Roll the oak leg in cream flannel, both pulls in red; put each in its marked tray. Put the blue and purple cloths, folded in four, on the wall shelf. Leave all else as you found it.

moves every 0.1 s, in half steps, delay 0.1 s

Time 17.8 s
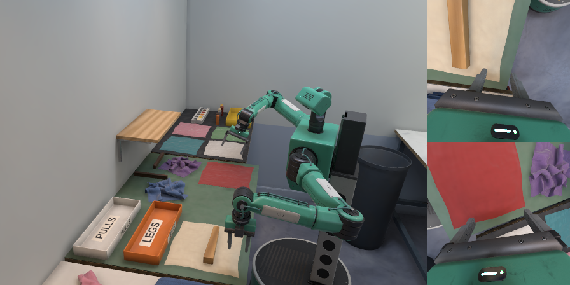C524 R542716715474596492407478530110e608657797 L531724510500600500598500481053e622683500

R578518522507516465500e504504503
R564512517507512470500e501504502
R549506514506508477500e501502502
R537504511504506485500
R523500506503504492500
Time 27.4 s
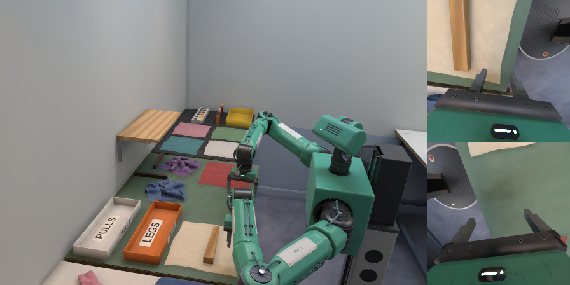C524 R541719595500600500403500524110e577657681 L530724511500600500598500481053e531677419

L502498535 B496514503
L500498531 B496513503
L500498531 B497513503
L501498533500502500500 B497513503
L500500531 B497513503
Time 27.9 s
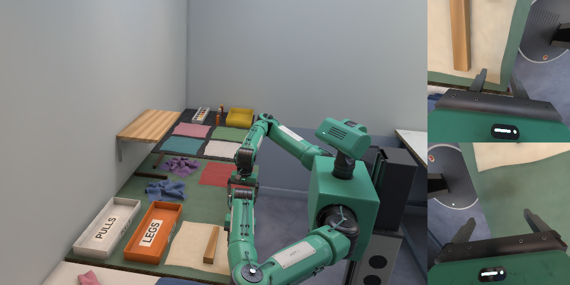C524 R541719587500600500403500523110e575657673 L530724512500600500598500480053e525677420

L501500529 B496512503
L502498530 B496512503
L503498530502502499500 B497512503
L502498526 B497511503
L499498525 B497510502
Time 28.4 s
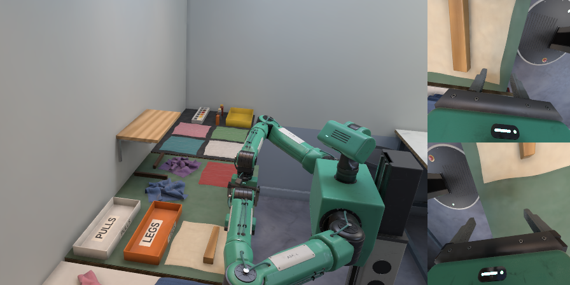C524 R540719579500600500402500522110e574657665 L531724511500600500598500480053e522677419

L500498527 B497510502
L502498526 B498510503
L503500523500502500500e488490526 B498510503
L500500522e489490523 B497510502
L500496522e489498523 B497509502
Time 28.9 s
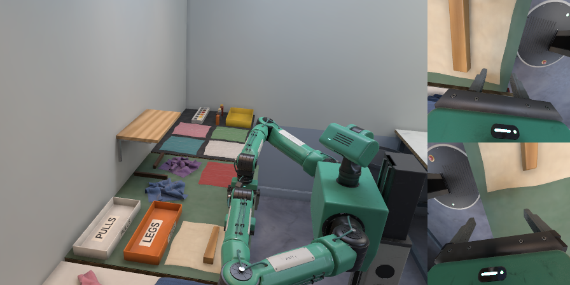C524 R540719572500600500402500521110e573657659 L530724511500600500598500480053e519675420

L503496521e489506523 B498508502
L501500520e491504522 B498508502
L500500518500502500500 B498508502
L502498517 B498508502
L502496517 B498507501
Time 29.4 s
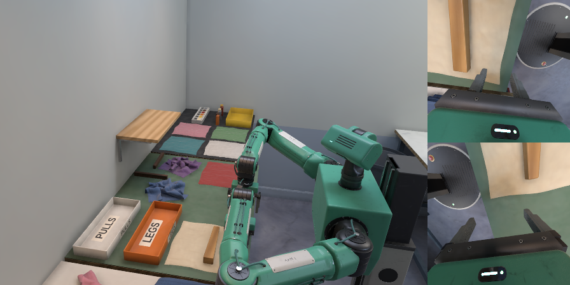C524 R540719567500600500402500520110e572657654 L531724511500600500598500480053e518675420

L501498515 B498506501
L501500515 B498506501
L503500514 B499506502
L501498511 B499505501
L500498509 B499504501
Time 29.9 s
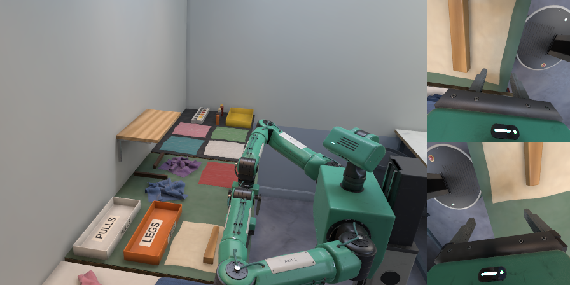C524 R540719563500600500402500520110e572657650 L530724511500600500598500481053e517675420

L502498513 B499504501
L503498510 B499504501
L501498506 B499504501
L503498505500502500500 B499503501
L503498505 B499502501
